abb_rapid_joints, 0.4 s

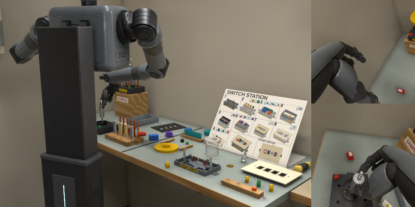R joints 51 3 -74 69 44 -44 44, 491 244 146, -28 21 -94, 75 65 -8, 10, tips 17 27 123, 25 63 125, 6 45 64, -14 43 57. L joints 14 63 -1 129 38 -105 68, 512 385 440, 1 -1 -100, -78 -63 0, 52, tips 17 0 123, 28 -93 125, 6 -44 75, -13 -40 66. Torso joints 895. Base. Camera -1151 -834 581, 89 41 -21, 42 -91 -1
T_ROB_R: MoveAbsJ [51.4,3.2,-73.8,69.0,44.1,-43.5,44.0], vmax, fine, tool0;
T_ROB_R: g_MoveTo 9.8;
T_ROB_R: Set_thumb [17.0,27.5,123.4];
T_ROB_R: Set_index [24.9,62.6,124.9];
T_ROB_R: Set_middle [5.6,44.9,63.9];
T_ROB_R: Set_ring [-13.5,42.6,56.8];
T_ROB_L: MoveAbsJ [13.6,62.7,-1.1,128.6,38.1,-105.4,68.2], vmax, fine, tool0;
T_ROB_L: g_MoveTo 51.9;
T_ROB_L: Set_thumb [16.8,0.1,123.4];
T_ROB_L: Set_index [27.8,-92.8,124.9];
T_ROB_L: Set_middle [5.6,-43.9,74.8];
T_ROB_L: Set_ring [-13.1,-40.4,66.3];
Set_torso [894.7];
Set_base [0.0,0.0,0.0];

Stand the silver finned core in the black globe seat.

T_ROB_R: MoveAbsJ [50.4,-0.1,-76.9,60.7,45.1,-37.3,42.0], vmax, fine, tool0;
T_ROB_R: g_MoveTo 0.0;
T_ROB_R: Set_thumb [19.5,39.1,120.4];
T_ROB_R: Set_index [23.9,50.5,120.8];
T_ROB_R: Set_middle [5.6,44.4,64.2];
T_ROB_R: Set_ring [-13.4,42.3,56.8];
T_ROB_L: MoveAbsJ [13.4,62.7,-1.1,128.7,38.0,-105.3,68.2], vmax, fine, tool0;
T_ROB_L: g_MoveTo 52.4;
T_ROB_L: Set_thumb [16.9,0.2,123.4];
T_ROB_L: Set_index [28.3,-92.6,124.9];
T_ROB_L: Set_middle [5.6,-44.0,74.8];
T_ROB_L: Set_ring [-13.3,-40.6,65.8];
Set_torso [895.6];
